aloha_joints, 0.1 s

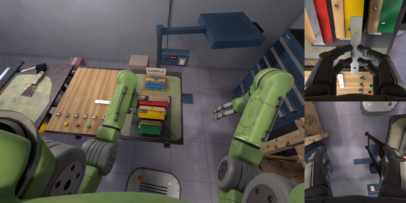R joints 18 -31 96 52 111 158 4, 433 -311 204, 0 0 -100, 0 100 0, 126, tips 18 -74 147, 18 74 147, -18 74 147, -18 -74 147. L joints -3 -32 85 47 44 -125 50, 457 182 92, 0 1 -100, -100 -7 0, 9, tips 18 11 145, 18 -14 145, -18 -14 145, -18 14 145. Torso joints 751. Base. Camera 100 11 783, 52 9 -85, 17 -99 0
[-0.044, -0.551, 1.486, 0.822, 0.761, -2.186, 0.881, 0.07, 0.018, 0.011, 0.145, 0.018, -0.014, 0.145, -0.018, -0.014, 0.145, -0.018, 0.014, 0.145, 0.310, -0.543, 1.668, 0.905, 1.943, 2.754, 0.064, 1.00, 0.018, -0.074, 0.147, 0.018, 0.074, 0.147, -0.018, 0.074, 0.147, -0.018, -0.074, 0.147, 0.751, 0.000, 0.000, 0.000]

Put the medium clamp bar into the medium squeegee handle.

[-0.176, -0.520, 1.477, 0.775, 0.744, -2.145, 0.989, 0.00, 0.018, -0.011, 0.132, 0.018, 0.020, 0.124, -0.018, 0.019, 0.125, -0.018, -0.021, 0.123, 0.311, -0.543, 1.668, 0.905, 1.944, 2.753, 0.064, 1.00, 0.018, -0.074, 0.147, 0.018, 0.074, 0.147, -0.018, 0.074, 0.147, -0.018, -0.074, 0.147, 0.751, 0.000, 0.000, 0.000]
